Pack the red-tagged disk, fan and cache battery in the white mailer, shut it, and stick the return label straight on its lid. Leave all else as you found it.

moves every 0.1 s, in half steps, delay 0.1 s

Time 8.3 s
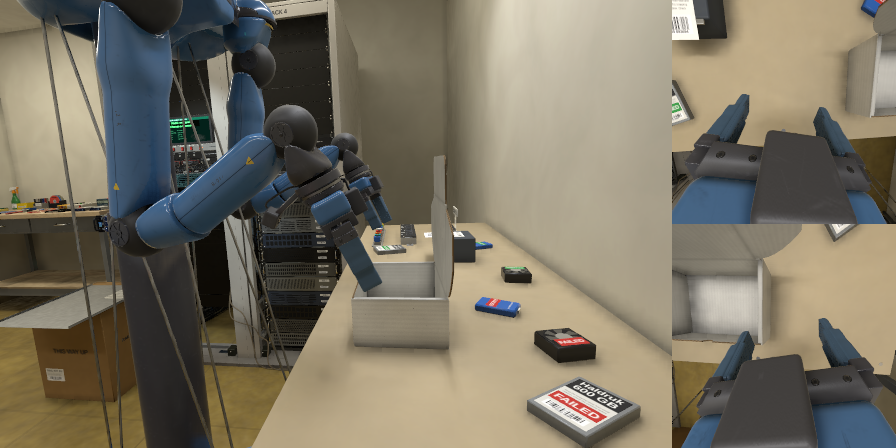C509 R510541383542591502504500400094e416521404 L529541495539591484463500407094e433521506

hold
hold
R515504484499496501500 L499502477500498503460
R532510464500492503500 L500506452502494507460
R552518444500488506500 L504512423502490513460
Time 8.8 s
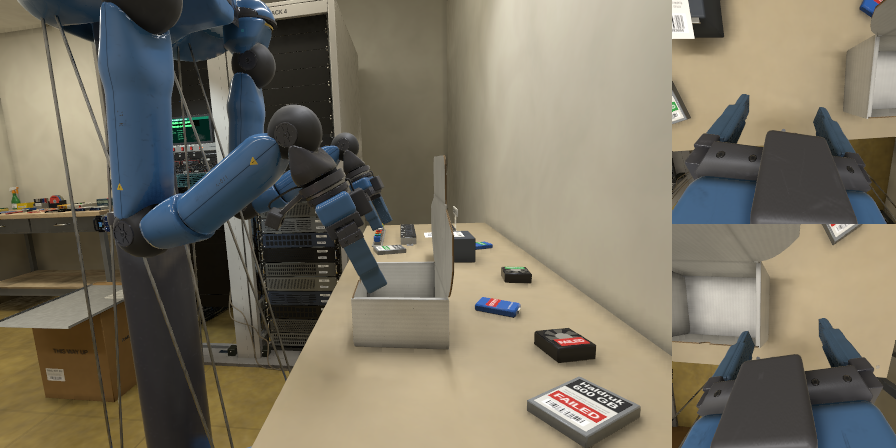C509 R512541380542591502506500400094e418521404 L529541492538591485464499407094e434521506

R565524427501484508500 L505516403502488515500
R573524420501482508500 L503516394504488517500
R576522420499480507500 L500514391505486515460
R579522428499480507500 L497512391504486514473
R584522438498482509500 L495512397504486514500
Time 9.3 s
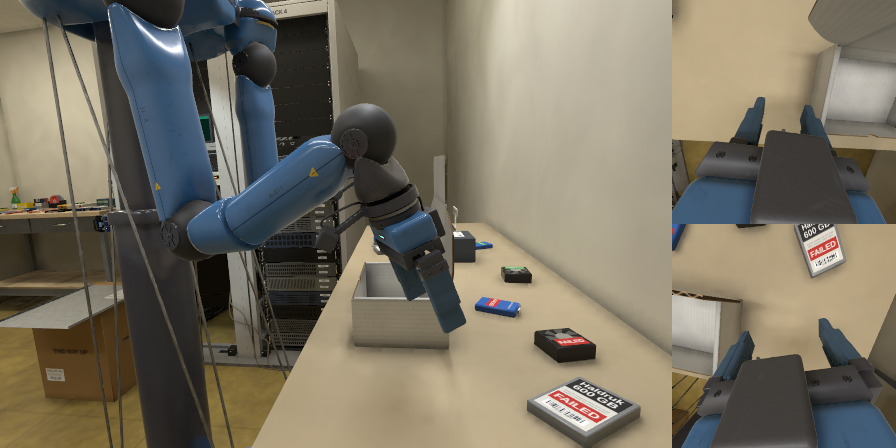C509 R533548359533594510525502403094e448520390 L529545461525596494477499403040e453522503

R592522450496482510500 L496510419504488511500
R600522463495482509500 L498506442501492508500
R603520474494482510500 L500502470
R599518481494482510500
R583514485493486507500
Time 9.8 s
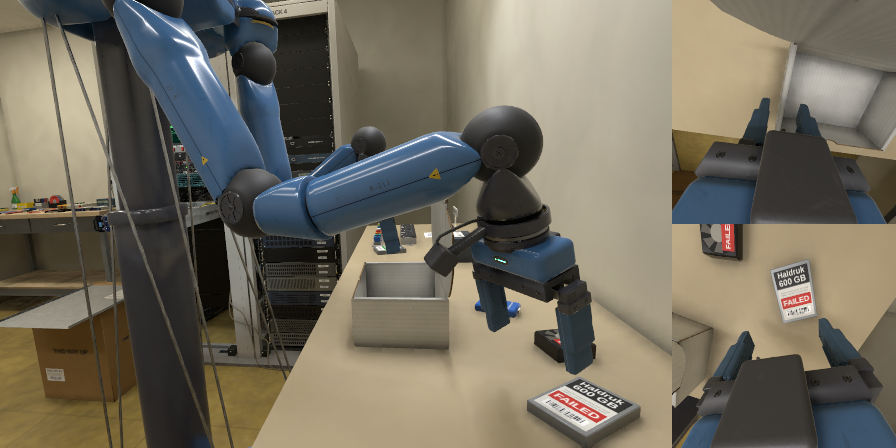C509 R560554348521597511541502409094e476507377 L529547448520598497484500401040e460521496

R557510489493490505500 L500500503500500500500
R530504497
hold
hold
R499500501500500500500
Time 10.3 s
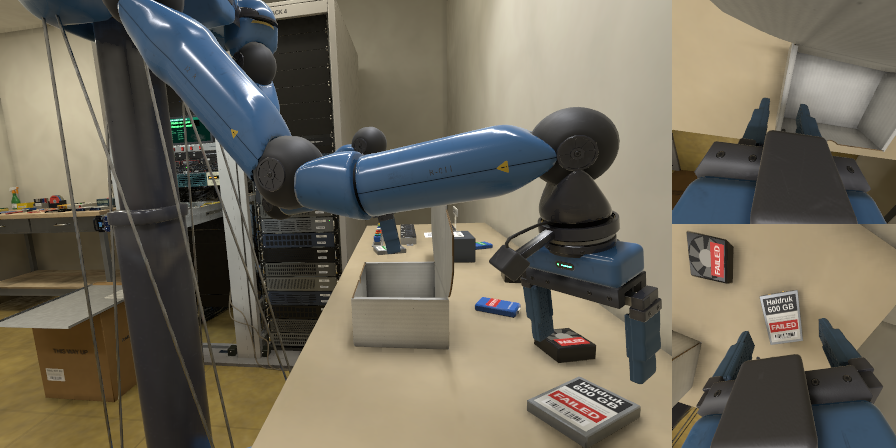C509 R568556347519598510545500411094e484501375 L529547448520598497484500401040e460521496

hold
L500510500
L499526499500502500500
L496538499
L496542499
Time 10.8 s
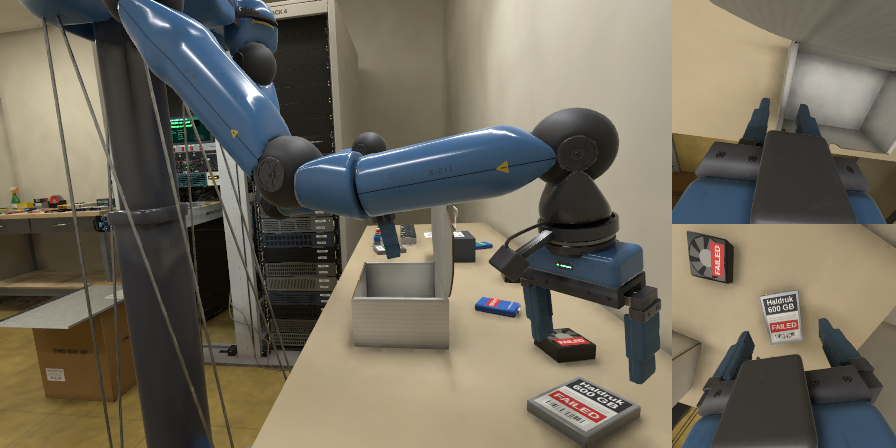C509 R568556347519598510545500411094e484501375 L529552448519598497483500401040e459522497

L499544499
L499540499
L500528500
L500512500
R500500500
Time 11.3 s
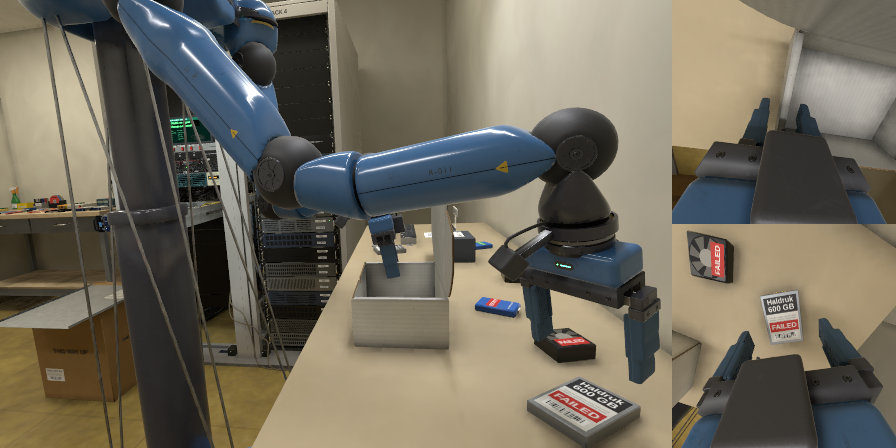C509 R568556347519598510545500411094e484501375 L529561448520598497483500401040e457522499

hold
L499500501500500500467
hold
hold
hold
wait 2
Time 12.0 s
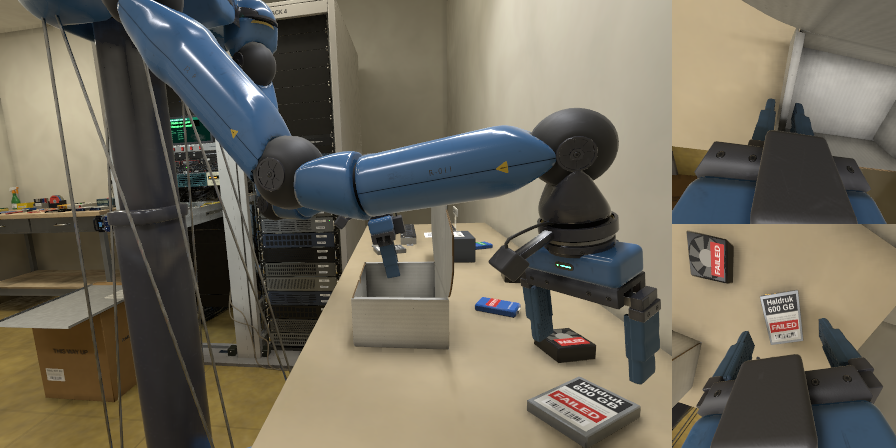C509 R568556347519598510545500411094e484501375 L528561448520598497483500401014e457522499

hold
hold
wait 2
L504496517
L507494538
L509496550
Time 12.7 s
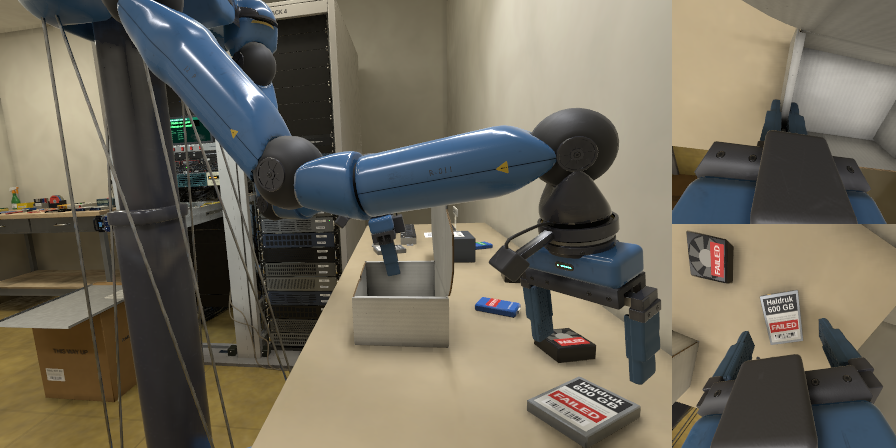C509 R568556347519598510545500411094e484501375 L529561452519598497483500401012e456522500

L509498556
L511498560
L511498560
L511498560
L509500559
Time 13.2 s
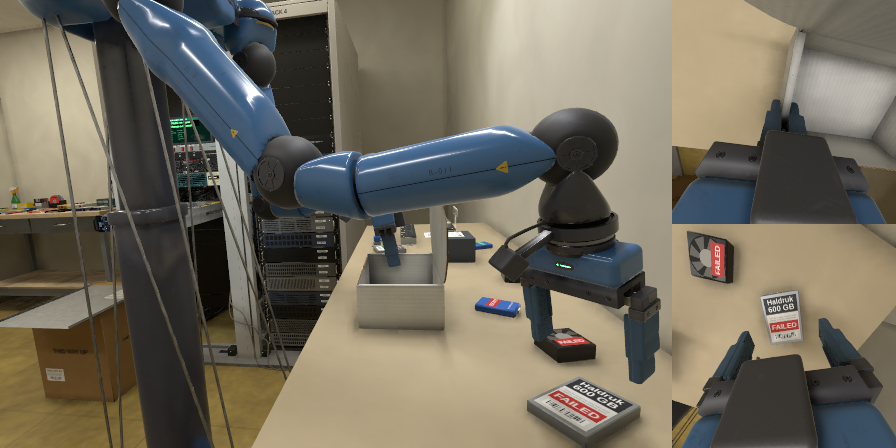C509 R568556347519598510545500411094e484501375 L532560468519598496483500402012e451522504

L509500559
L511498560
L511500560
L511500557500498500500
L510502552
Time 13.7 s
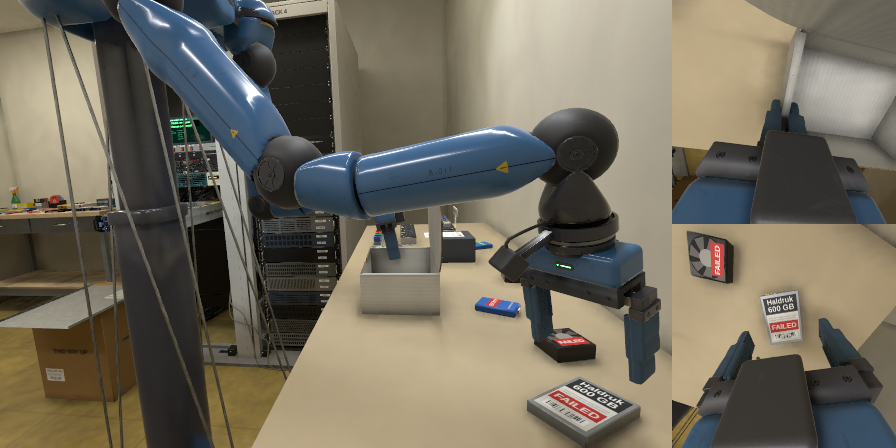C509 R568556347519598510545500411094e484501375 L535560484519598496483499401012e448522506

L508504542501500499517
L504504525
hold
hold
hold
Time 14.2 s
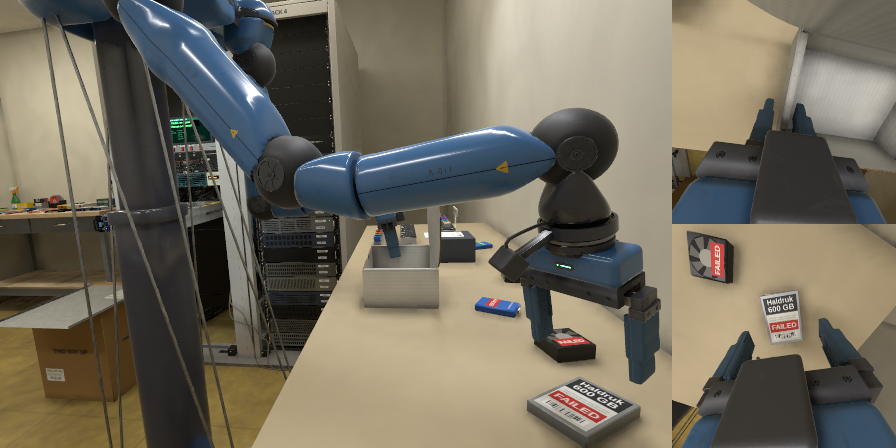C509 R568556347519598510545500411094e484501375 L536561490520598497483500401029e448522506

hold
R499514499 L500478500
R497530500 L499452501500500500540
R500538500 L496430502500502497540
R501538501 L490420505497508492540
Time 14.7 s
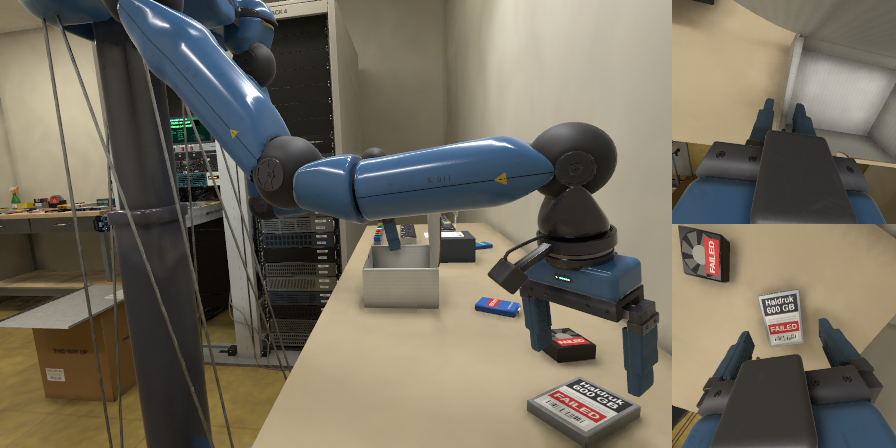C509 R568562347518598510545500411094e484501375 L536552490521598496483500402035e450522505

R501524501 L480438514493518481540
L467464522493526472540
L469478520493524475530
L477482514495518482500
L489490506496510489500
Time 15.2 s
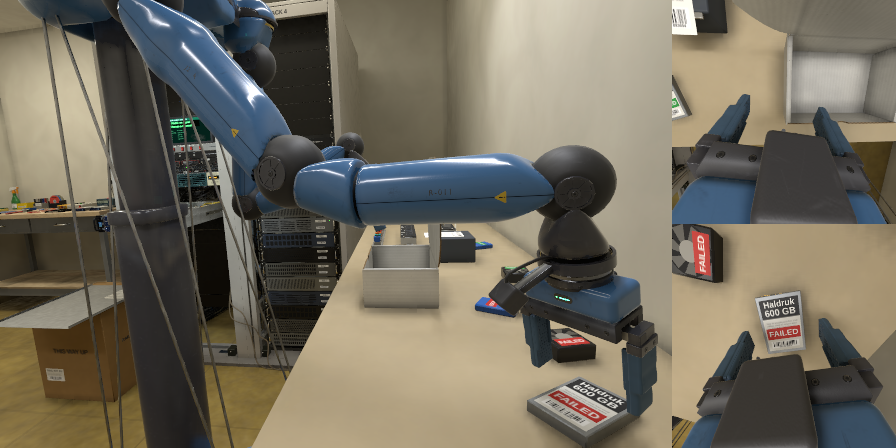C509 R568564347519598510545500411094e484501375 L529541495538591485464500407094e435521506

hold
hold
hold
R502516504499502501500
R503534508499504501500
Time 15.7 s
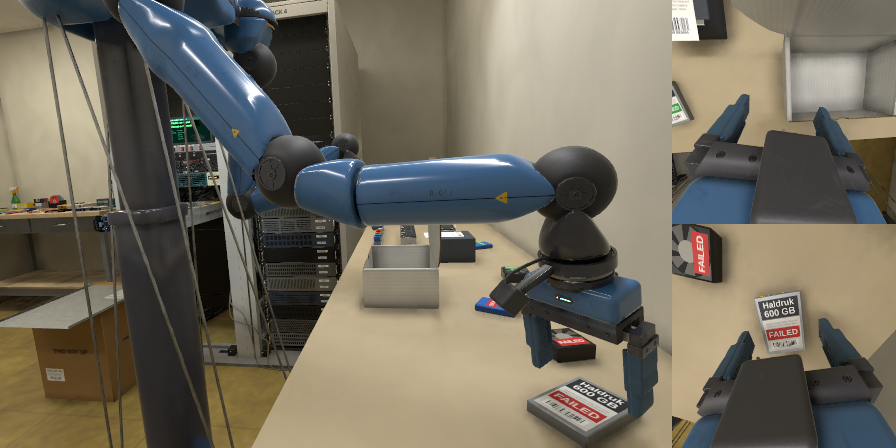C509 R568566347518598509545500410094e485500375 L529541495539591484463500407094e433521506

R503542508500504500500
R503540503
R501524501
hold
R500500500
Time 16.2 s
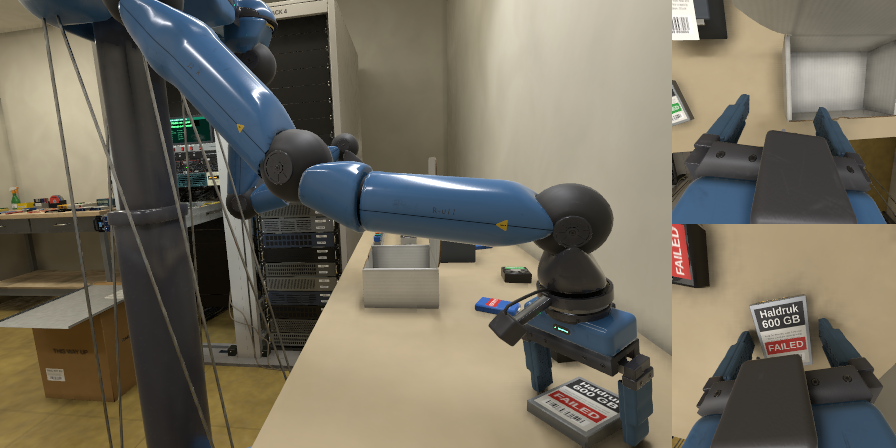C509 R569574348518598509543500410094e486499375 L529541495539591484463500407094e433521506

hold
hold
R500498500500500500460
R500500500500500500460
R499500499500500500460
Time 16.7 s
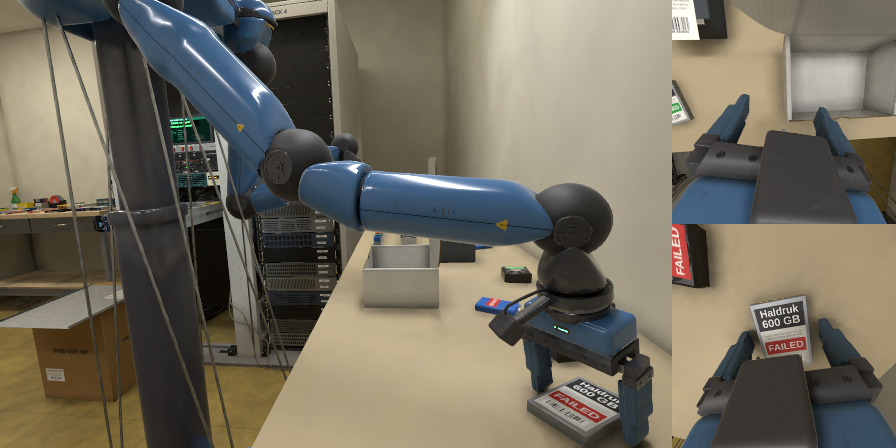C509 R569574348518598509543500410090e487499375 L529541495539591484463500407094e433521506

R499500499500500500460
R500498500500500500460
R499498501500500500490
R500494500500500500490 L500500503
R499474499500500500490 L501500517
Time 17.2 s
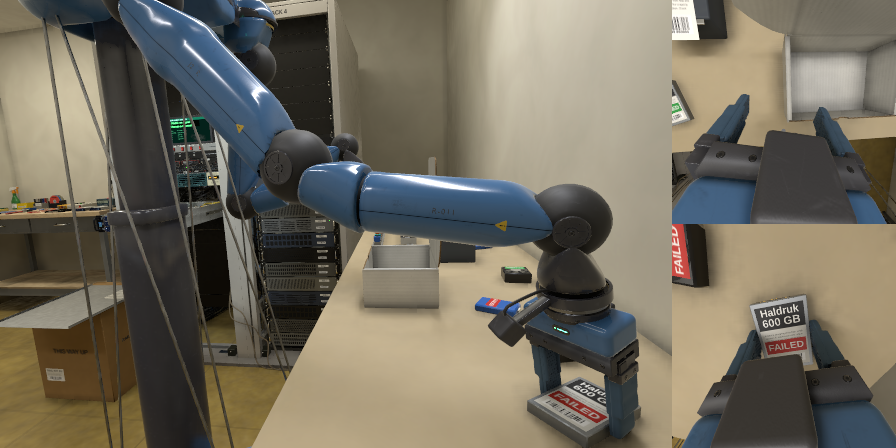C509 R569574348518598509543500410069e486499375 L529541495539591484463500407094e433521506

R495452503 L505500534
R479440527499506501500 L509500556501500501500
R464440553499512501500 L513500570
R448458577499516504500 L510500562
R438472592499518504500 L506500545
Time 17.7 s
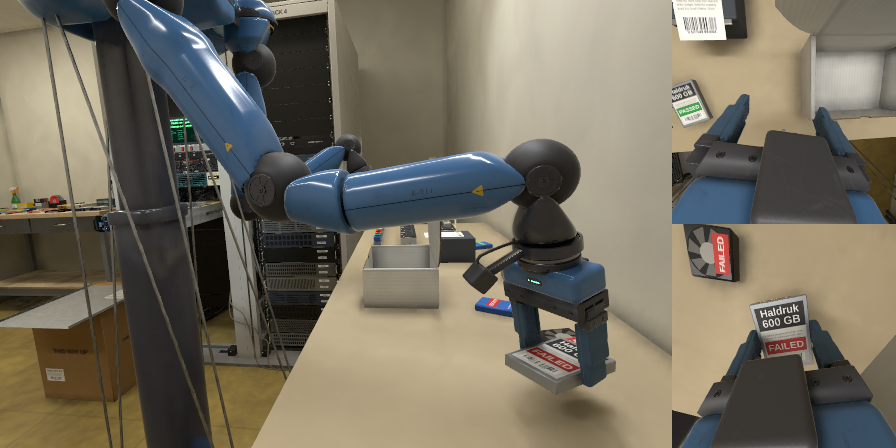C509 R561561358517598506536500407069e476508382 L531541509539591484463500407094e438522503

R429480592499520504500 L503500524
R425482588499520504500
R423480587499520504500
R425478588499520504500
R431478594500520503500
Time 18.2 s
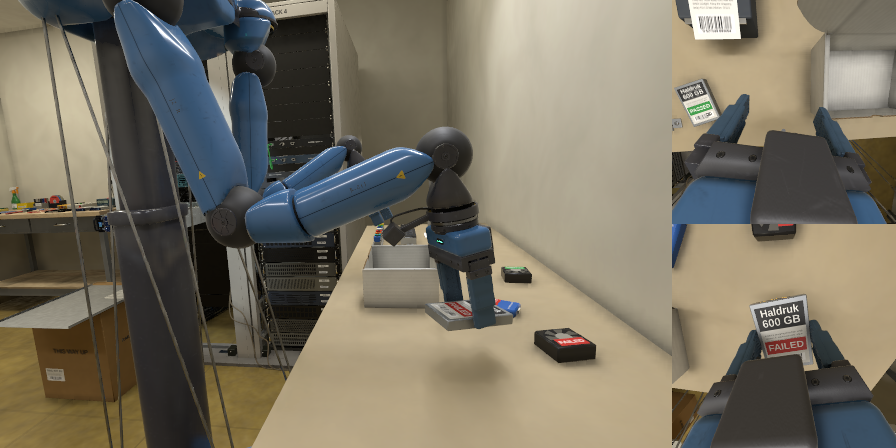C509 R541555383515599501517499402069e456519395 L532541512539591485463500407094e439522503

R440478599501520501500
R453478605500520500500
R464478607500520500500
R479478612501520499500
R492480615501518496500
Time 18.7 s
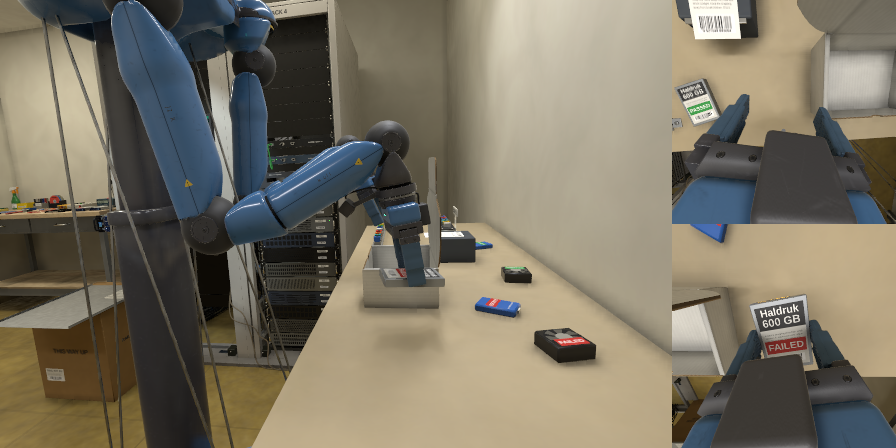C509 R529549411516599498498498400069e447521402 L532541512539591485463500407094e439522503

R506486617501516496500
R513490618501514496500
R519494618501512496500
R521498615503510497500
R519500594503508497500
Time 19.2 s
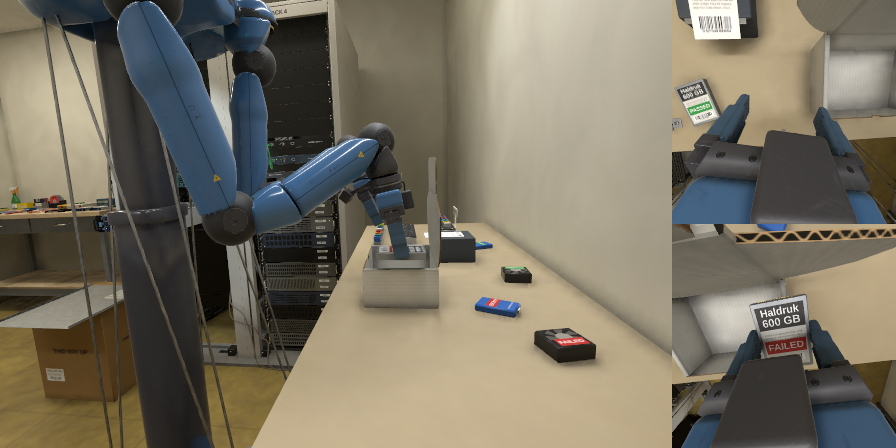C509 R532547442519598496485499401069e455518411 L532541512539591485463500407094e439522503

R511500569503506497500
R505500537
hold
hold
hold
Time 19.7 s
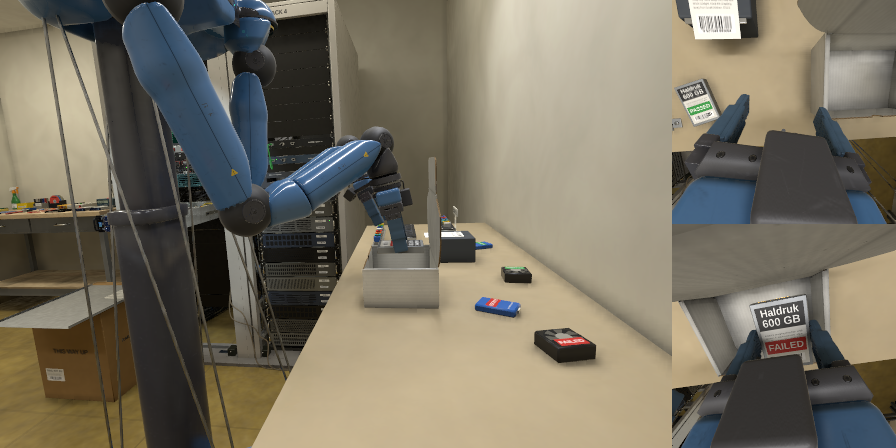C509 R534547452520598497482500402069e458517415 L532541512539591485463500407094e439522503

R504524498
R507550498
R508570497
R508576497499498499500
R507570495
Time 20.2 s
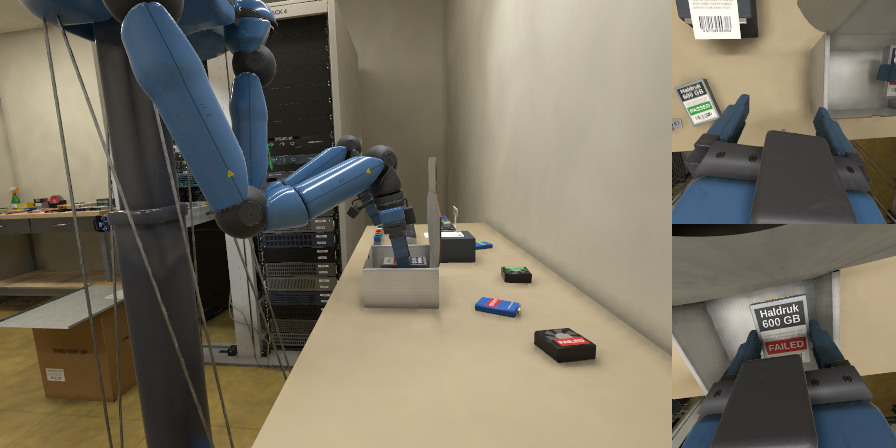C509 R535559451520598496483500402069e456518414 L532541512539591485463500407094e439522503

R505558497
R506546500
R506538500501500499512
R503520500
hold
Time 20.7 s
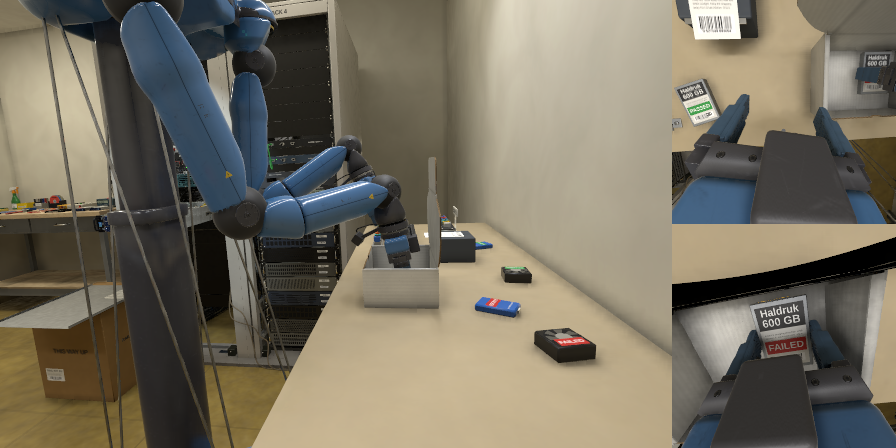C509 R537573451521598496483500401073e456518413 L532541512539591485463500407094e439522503

hold
hold
hold
R497476500
R493448502
R487422502
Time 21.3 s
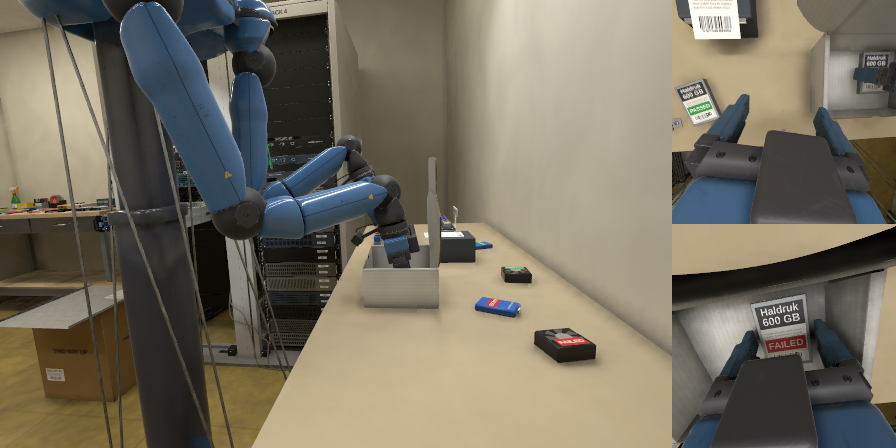C509 R537569451521598496483500401081e455518413 L532541512539591485463500407094e439522503

R486408501501502501513
R489410488506510502500
R492424469512520505500
R492456448517532505500
R489486431523542504500
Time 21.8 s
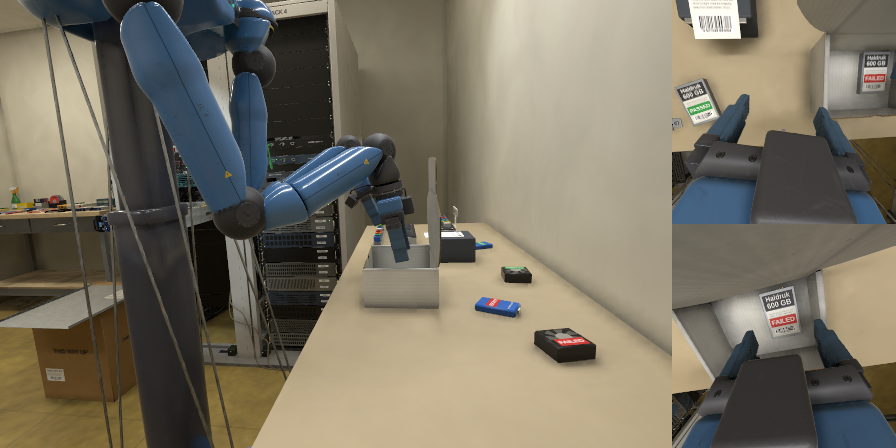C509 R534548447519598501473506404091e455518411 L532541512539591485463500407094e439522503

R478498425526546504500
R468498424524548503500
R468498424521550503500
R474498427522548506500
R487500427522546509500
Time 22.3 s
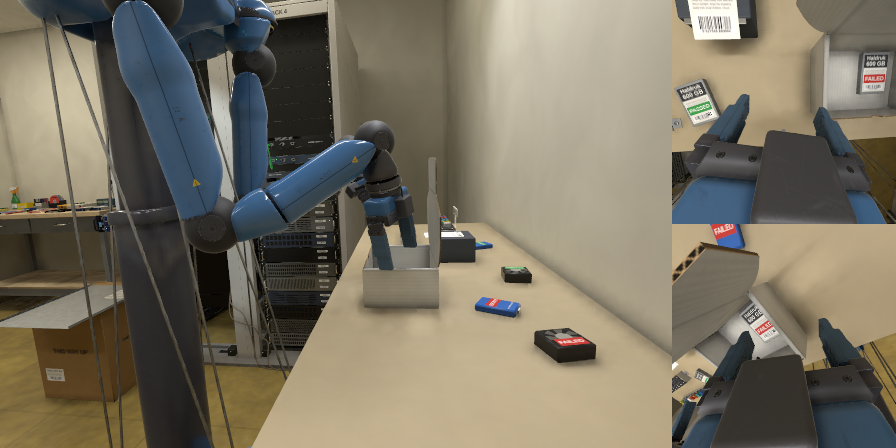C509 R527547426519597515434524429094e443522401 L532541512539591485463500407094e439522503

R500504428523546510500 L501500501
R514506433525546511500
R530508439523546513500
R549510447524544516500
R564512458524544518500
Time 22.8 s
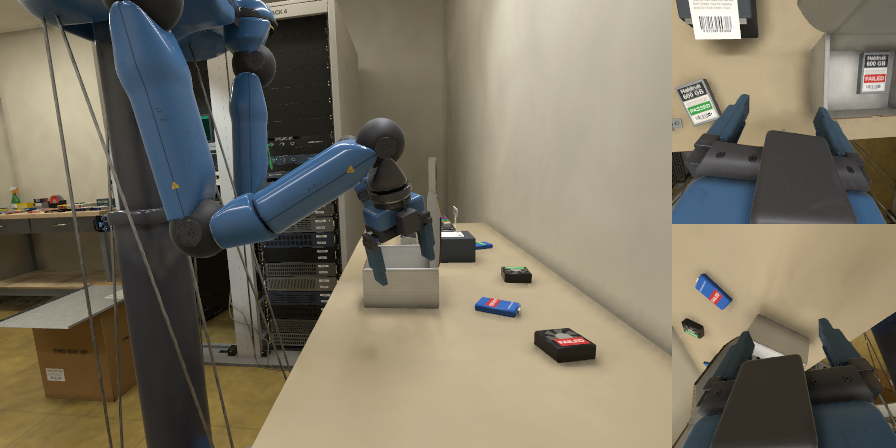C509 R531548408518594529408527471094e447521397 L532541512539591485463500407094e439522503

R578512475524544518500
R587514492522544517500
R594516511522544517500
R598514528521546516500
R591512551519546512500
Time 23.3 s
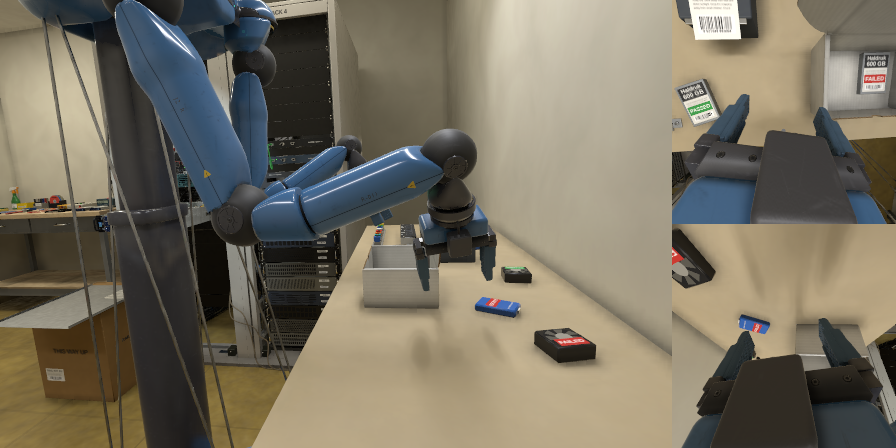C509 R554552405517589543402511517094e468514393 L532541512539591485463500407094e439522503

R584514571519548506500
R573522578516544503500
R561530573513536501500
R539540550507522498500
R517544526501508499500
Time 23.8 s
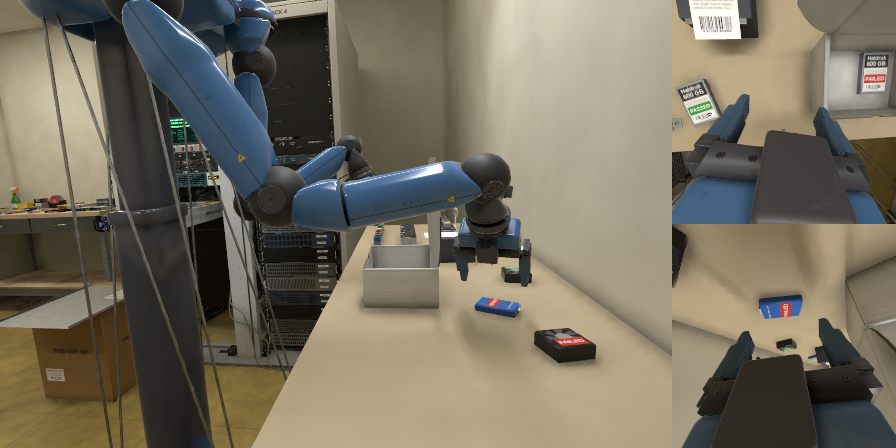C509 R574559422530583547416500554094e477510398 L532541512539591485463500407094e439522503

R505528510
hold
R499500501
hold
hold
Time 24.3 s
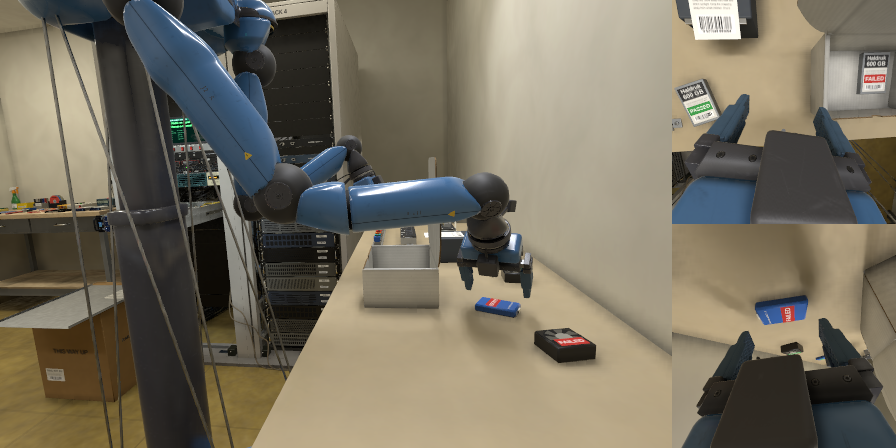C509 R576564424531583546417500555094e478509398 L532541512539591485463500407094e439522503

hold
R503516508500508500500
R505534515501514499500
R505542515501510499500
R506540511500504500500
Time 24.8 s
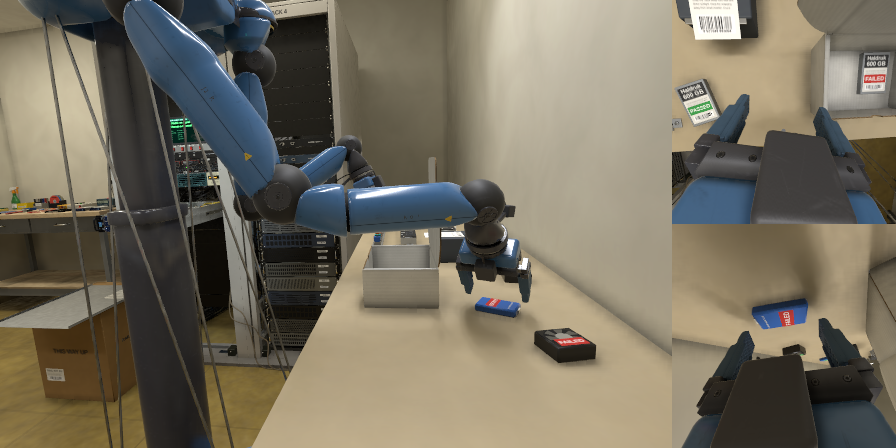C509 R576569426534583545420500560094e477510400 L532541512539591485463500407094e439522503

R506522505500502500500
R503506503
hold
hold
hold
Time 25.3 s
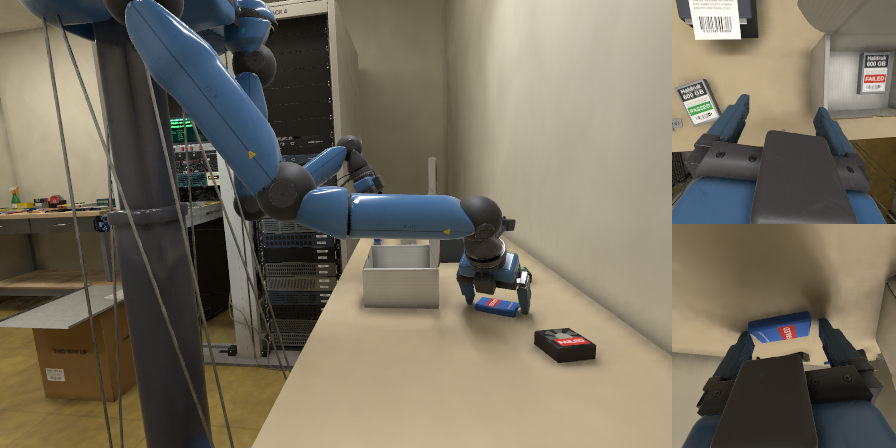C509 R577573427534583544421500561094e479509400 L532541512539591485463500407094e439522503

hold
R500500500500500500460
R500500500500500500460
R499500499500500500460
R499498499500500500460
R500498500500500500460
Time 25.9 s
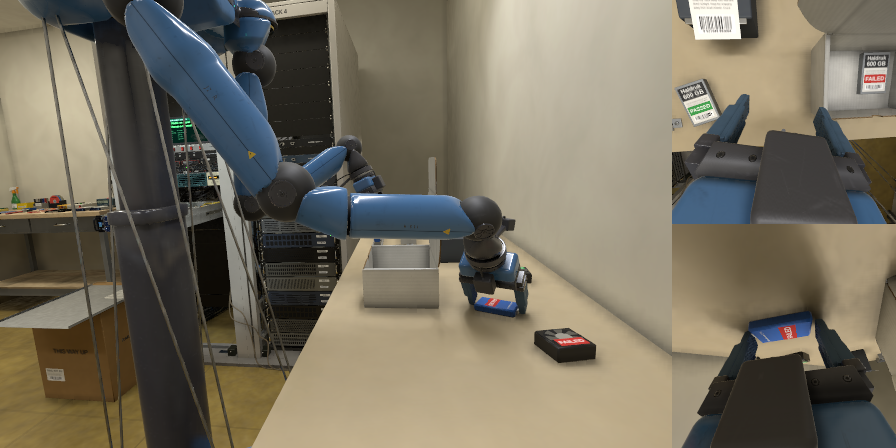C509 R577573427534583544421500561078e478509400 L532541512539591485463500407094e439522503

R500500500500500500490
R497488497500500500490
R494466492500500500490
R488450474499502499500
R482444444494504495500
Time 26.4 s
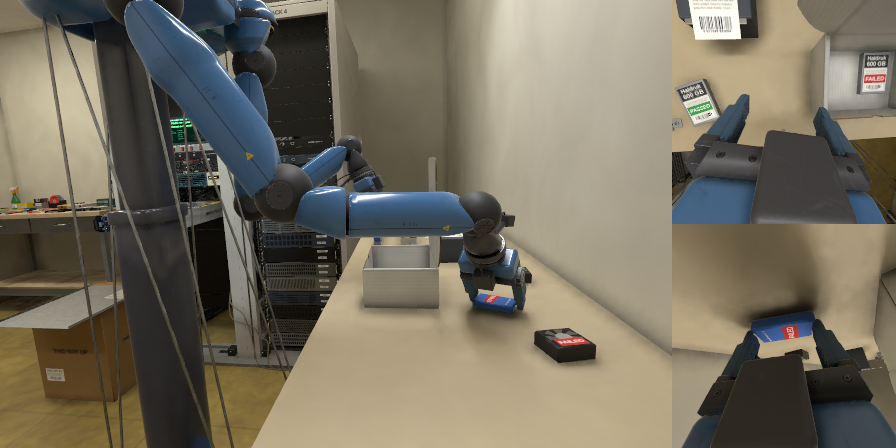C509 R577570427534583544421500561078e477510400 L532541512539591485463500407094e439522503

R471454421490506491500
R453472411485508490500
R434484415482508490500
R414484432483508493500
R398482458486506501500
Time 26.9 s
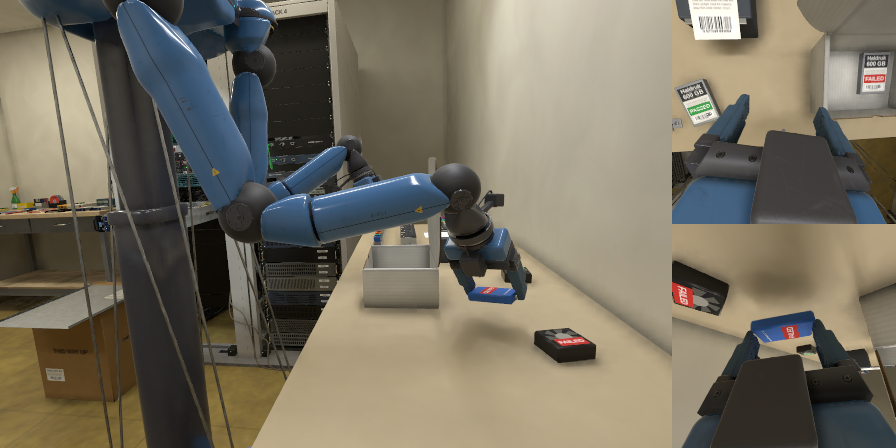C509 R564559405544584531426515565078e456519396 L532541512539591485463500407094e439522503

R390476488489502509500
R394472521494498516500
R403470553501492523500
R420470579507486525500
R438472597510480522500
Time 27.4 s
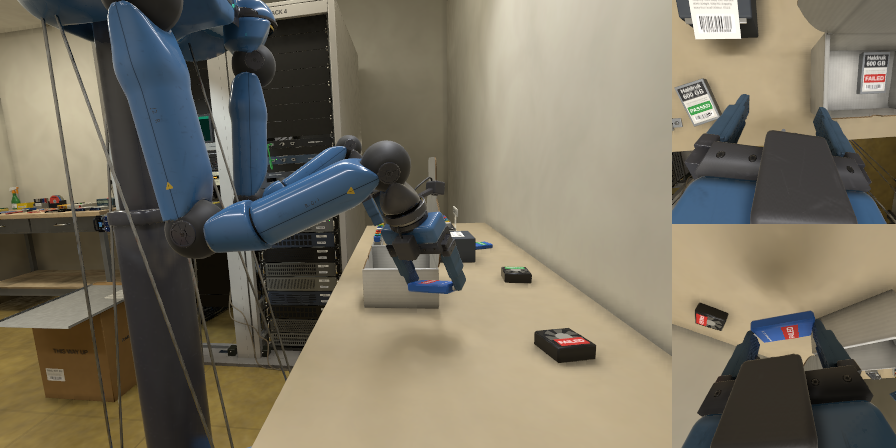C509 R538552406536590526424511564078e441522398 L532541512539591485463500407094e439522503

R457474609513476519500
R475478616514472515500
R492484621515470508500
R506490623516470500500
R519496621515468492500
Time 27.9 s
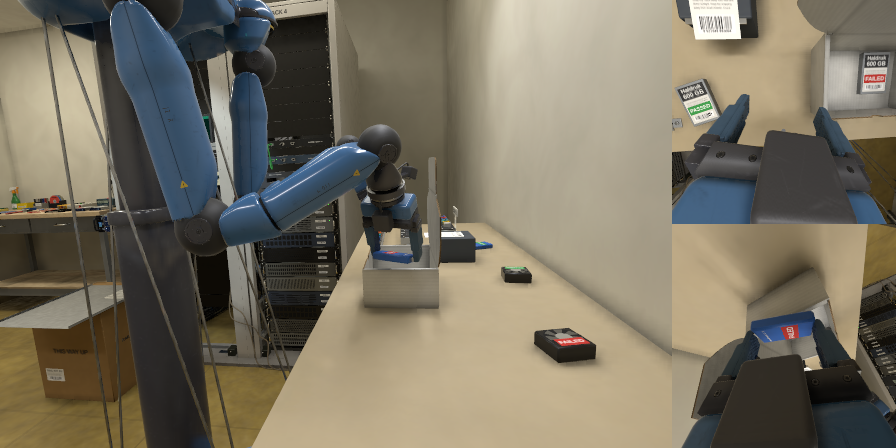C509 R528546439514589542410493543078e447521402 L532541512539591485463500407094e439522503

R527500617515468486500
R528500605512472487500
R522500584509476490500
R513500554507484493500
R504500525
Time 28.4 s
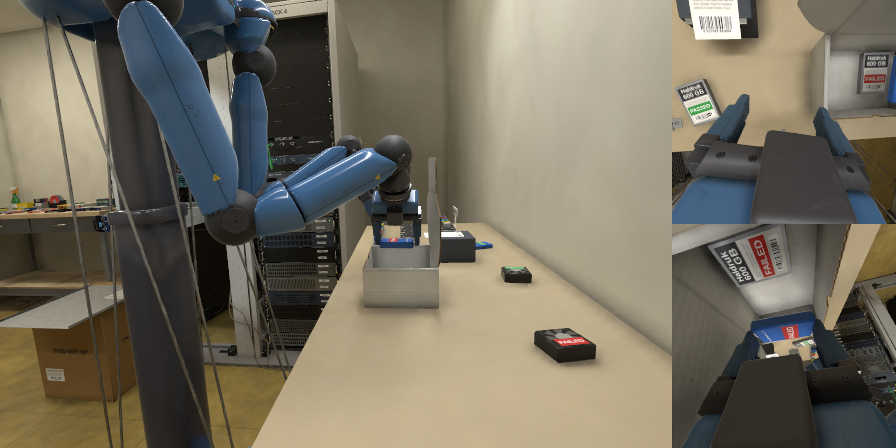C509 R534546465510584554402499519078e456518408 L532541512539591485463500407094e439522503

hold
hold
hold
R504524504
R506552508
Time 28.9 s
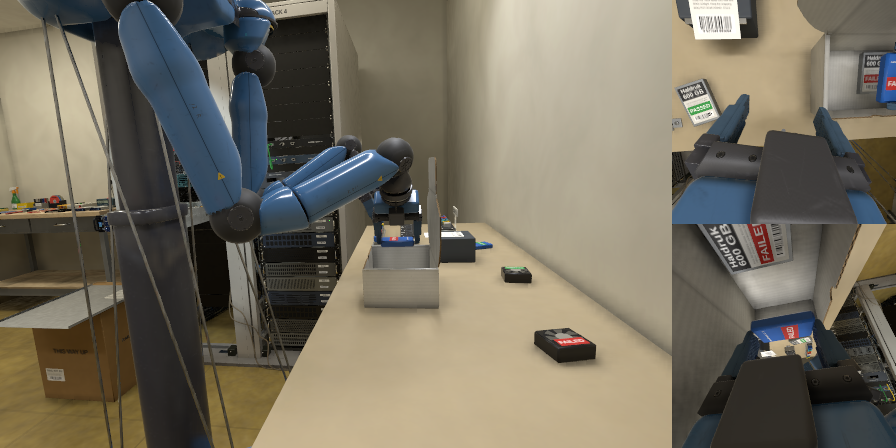C509 R534546467510583555402500517078e456518408 L532541512539591485463500407094e439522503

R506570511
R508576512
R506570511
R505558510
R503548508
